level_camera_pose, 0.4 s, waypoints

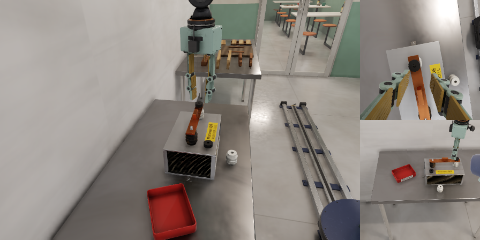R 67 363 809, 1 100 -1, 86 -1 -52, 49. Camera 599, -2 51 86, 100 3 0
R517591452501600499586499448049

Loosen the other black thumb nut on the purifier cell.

R516599459500600500558500419049
